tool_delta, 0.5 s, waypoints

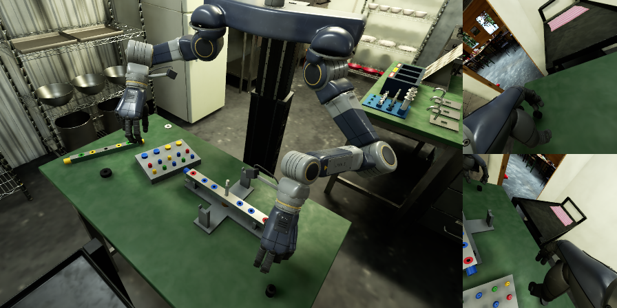R -251 470 637, 0 100 0, -14 0 -99, 44, tips 15 17 124, 24 76 126, 7 76 125, -10 40 66, -21 39 60. L 117 587 323, -8 100 3, 29 -1 96, 48, tips 15 -15 124, 24 -78 126, 6 -78 126, -10 -40 66, -22 -39 59. Base. Camera 1527, 4 64 77, 100 -6 0

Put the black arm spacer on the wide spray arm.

R500500500500500500499t501499500i500500500m500500500r500500500l500500500 L456452523501490489501t500499500i500500500m500500500r500500500l501500499 B500500500
